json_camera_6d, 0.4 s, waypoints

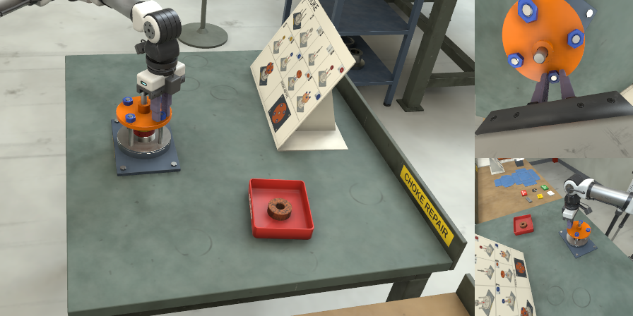R -180 -105 1343, -10 77 62, 60 -45 66, 21. Base. Camera 896, 10 -78 -62
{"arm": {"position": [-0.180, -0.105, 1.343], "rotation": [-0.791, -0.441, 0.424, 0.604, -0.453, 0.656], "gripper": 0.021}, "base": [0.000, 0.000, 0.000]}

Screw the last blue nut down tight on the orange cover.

{"arm": {"position": [-0.180, -0.105, 1.343], "rotation": [0.037, -0.623, 0.781, 0.995, 0.099, 0.031], "gripper": 0.000}, "base": [0.000, 0.000, 0.000]}
